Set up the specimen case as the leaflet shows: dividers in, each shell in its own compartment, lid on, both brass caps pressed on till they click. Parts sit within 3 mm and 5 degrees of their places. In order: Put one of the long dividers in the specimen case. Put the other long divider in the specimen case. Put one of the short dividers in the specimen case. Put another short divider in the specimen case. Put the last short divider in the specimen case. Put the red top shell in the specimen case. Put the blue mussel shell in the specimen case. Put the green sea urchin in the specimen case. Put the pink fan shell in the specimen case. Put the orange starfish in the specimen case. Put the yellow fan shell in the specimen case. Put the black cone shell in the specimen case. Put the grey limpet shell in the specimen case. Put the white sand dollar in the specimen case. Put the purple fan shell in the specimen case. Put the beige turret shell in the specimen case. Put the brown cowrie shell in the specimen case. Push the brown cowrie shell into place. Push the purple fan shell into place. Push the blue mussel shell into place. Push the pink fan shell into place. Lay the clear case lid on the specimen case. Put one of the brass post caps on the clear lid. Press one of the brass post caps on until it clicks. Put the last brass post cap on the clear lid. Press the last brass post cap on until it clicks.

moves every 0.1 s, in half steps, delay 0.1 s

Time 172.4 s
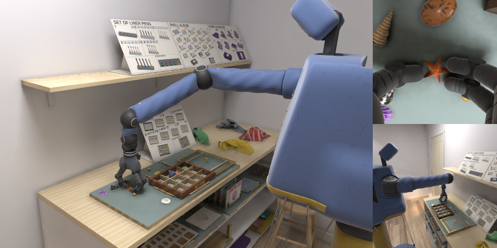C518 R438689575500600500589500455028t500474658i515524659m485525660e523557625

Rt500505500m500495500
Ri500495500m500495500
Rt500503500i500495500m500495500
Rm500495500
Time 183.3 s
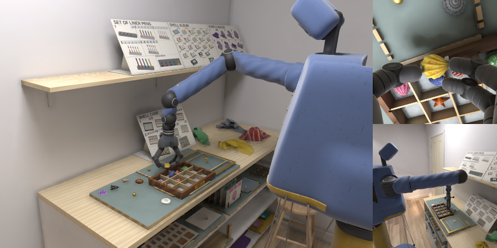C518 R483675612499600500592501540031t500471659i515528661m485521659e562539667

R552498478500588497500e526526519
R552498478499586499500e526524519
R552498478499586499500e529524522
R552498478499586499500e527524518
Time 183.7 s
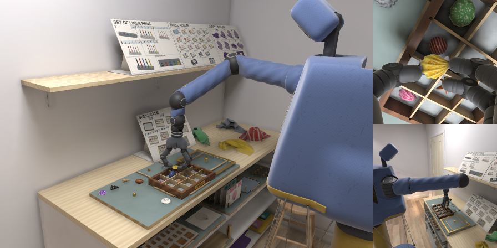C518 R494675608500600500597500475031t500471659i515528661m485521659e568545672

R553506476499586499500e527530518
R545508482499574499500
R525514488500546500500
R514522491501522499500
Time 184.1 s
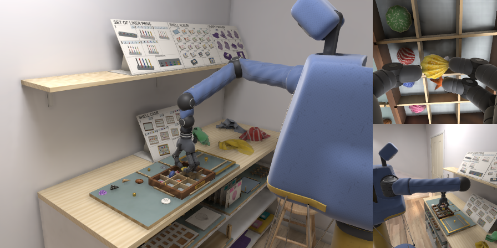C518 R504675604499600500565500424031t500471659i515528661m485521659e574549676

R504510496500508497500
hold
hold
R501504499501502501500
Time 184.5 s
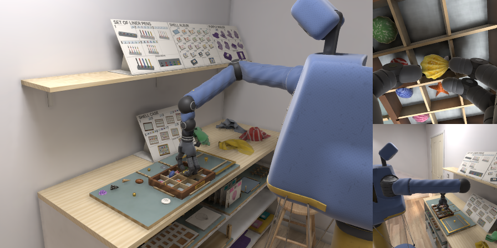C518 R506678604501600500557500418031t500471659i515528661m485521659e573552676

R500510500501506501500
R500508500
hold
R500498497
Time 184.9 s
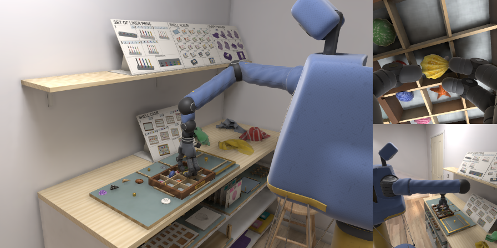C518 R506680604500600500555500416031t500471659i515528661m485521659e574554676

hold
Rt500503499i500494497
Rt500501500i500498499
Rt500499500i500501500m500501500
Rt500498500i500503500m500502500
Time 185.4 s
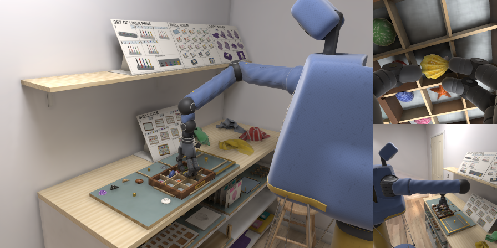C518 R506680604500600500555500416031t500471659i515528661m485521659e573554676

Rt500496500i500504500m500504500
Rt500493499i500507500m500511500
Rt500495500i500505500m500511501
hold
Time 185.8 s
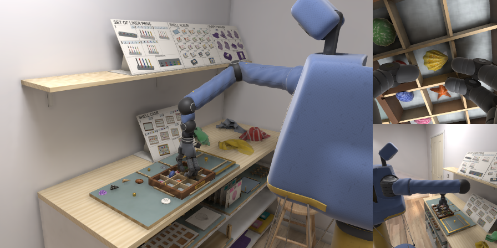C518 R506680604500600500555500416042t500466658i515532661m485528659e573554676

Ri500502499
hold
hold
Ri500499500
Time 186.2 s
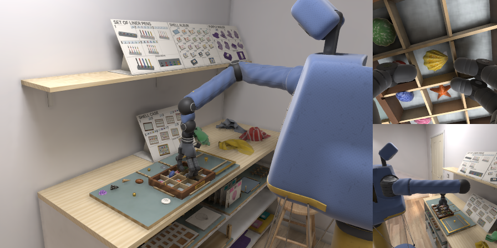C518 R506680604500600500555500416048t500464659i515535660m485534660e573554676

R500490497t500508499i500491500m500492500
R500476497500498500500t500511499i500488500m500489500
R486460492500486500500t500510500
R463448484503464497500t500503500i500495500m500495500
R439456474506438497500t500501500i500498500m500498500e437454459
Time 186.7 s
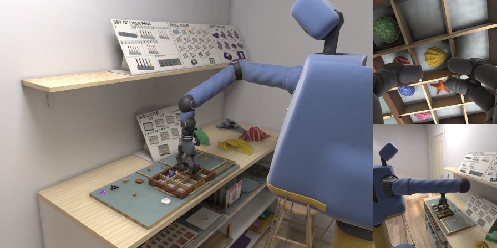C518 R504676604500600500558500419029t500473658i515525660m485525660e573551675

R416476466507416496500t500501500
R403492462508404497500t500498500
R400498462508402500500t500501499i500497499m500497499
R405496464510402501500t500502500i500499500m500500501e425474431
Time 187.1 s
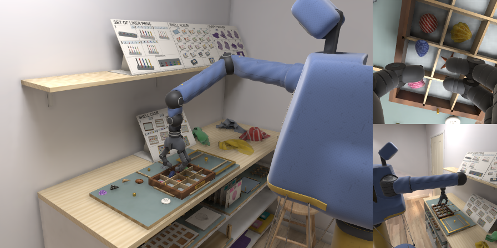C518 R488670598501600504593500464026t500474658i515523660m485523660e556543663

R406496462510402504500t500504499i500498499m500498499e429468426
R406496462509402505500t500501501i500501501m500501501
R407496464507404507500
R407496466506406508500
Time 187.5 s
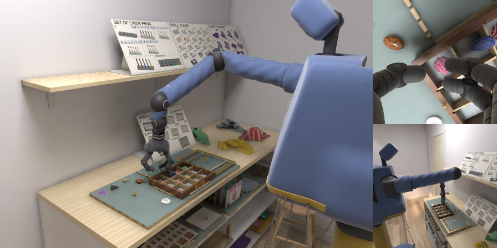C518 R467670590496600509593501536023t500476658i515522659m485522660e541536648

R407496466506406508500
R409498468504406510500e469482457
R409498468503406511500
R409496468502406510500
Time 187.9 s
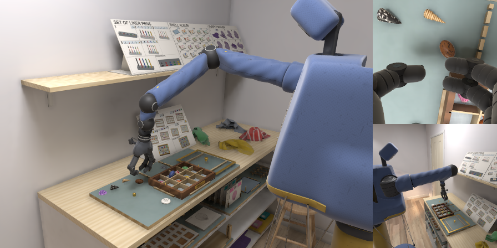C518 R446670583486599506548502588024t500476659i515523660m485522660e533532636

R409498468499406510500
R412502471497410511500
R422520475497420509500
R437536479497436506500
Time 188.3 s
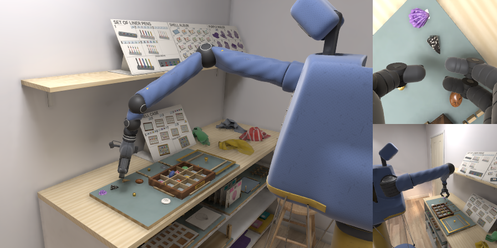C518 R426671576481598493480503598024t500476659i515523660m485522660e526530626

R466540486497464506500
R490532496499488504500
R501516501
hold
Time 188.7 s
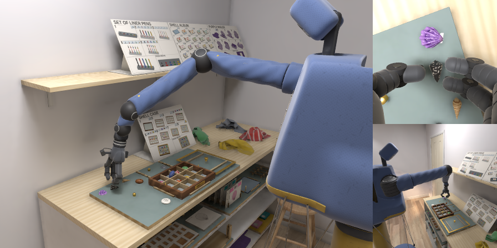C518 R417679573482597486451504587024t500476659i515523660m485522660e522536620

hold
hold
hold
R501500499
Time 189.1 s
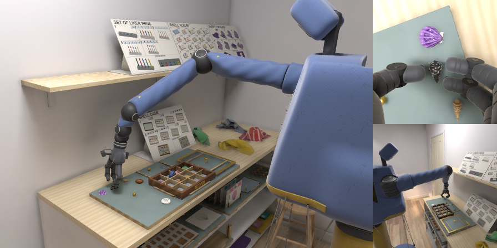C518 R417679573481597485451504587024t500476659i515523660m485522660e522537620

R501506499500502500500
R501514499500504500500
R503522497
R503524497
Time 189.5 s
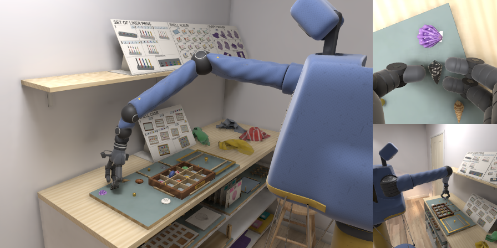C518 R417682574481597486453504588024t500476659i515523660m485522660e522538620

R500520497
R500514497
R501506499
hold
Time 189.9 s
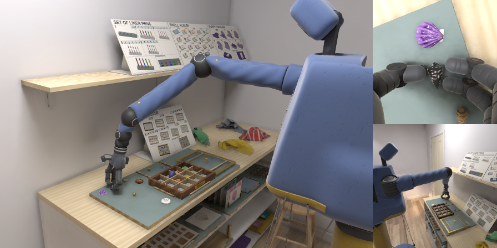C518 R417686573481597486453504588024t500476659i515523660m485522660e521542619

hold
hold
Rt500504500i500496500m500495500
Rt500505500i500495500
Rt500505500i500495500m500495500
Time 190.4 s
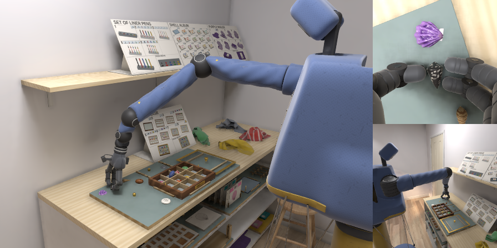C518 R417686574481597486453504588021t500477659i515521660m485520660e521542620

Rt500504500i500495500m500495500
Rt500499500i500499500m500499500
Rt500501499i500498499m500497499
Rt500502498i500497498m500497498
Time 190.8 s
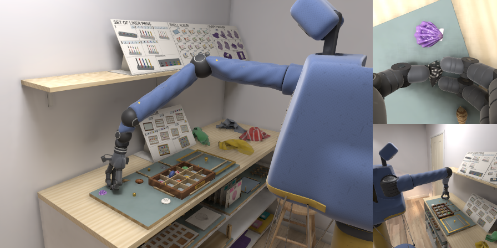C518 R418686574481597486453504588013t500481659i515517660m485516660e521542620

Rt500503500i500497500m500497500
Rt500501500i500499500m500499500
Rt500502499i500499500m500498499
hold
Rt500503498i500498499m500497499
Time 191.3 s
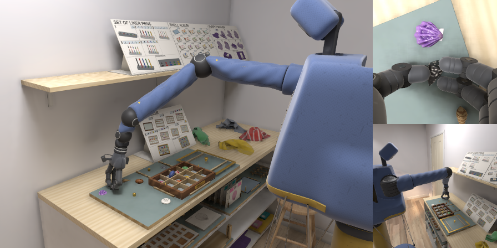C518 R417686574481597486453504588010t500482658i515515660m485514660e521542620

hold
R501494496t500503499
R501488496
R501472499
R501454499
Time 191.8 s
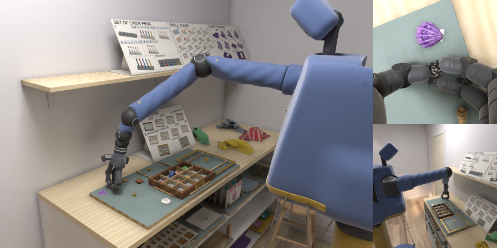C518 R418685573481597486453504588010t500482658i515515660m485514660e521541620

R511438497500510500500
R528428499500526500500
R551442502503548500500e531478546
R571468501503570500500e529500548
